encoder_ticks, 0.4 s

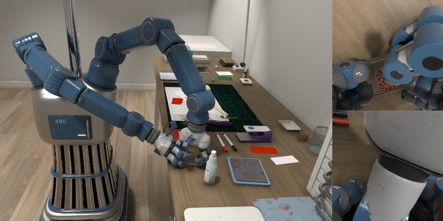R joints -27 106 43 47 17 -4 -12, 463 472 776, 29 86 -42, 95 -23 19, 40, tips 0 -33 115, 15 27 117, -15 32 118. L joints 29 49 -13 72 -7 50 27, 475 498 779, -2 -4 -100, -51 -86 4, 34, tips 0 29 108, 15 -28 109, -15 -27 109. Torso joints 108. Camera 1245 309 1345, -89 10 -44, 8 99 5
1739,3253,2543,2586,2240,2000,1915,40,0,-33,115,15,27,117,-15,32,118,2373,2603,1898,2870,1972,2617,2357,34,0,29,108,15,-28,109,-15,-27,109,108

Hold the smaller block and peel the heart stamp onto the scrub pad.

1738,3253,2541,2582,2241,2003,1916,25,0,-30,115,15,27,117,-15,27,116,2375,2609,1899,2869,1972,2611,2356,29,0,25,108,15,-23,110,-15,-23,110,108
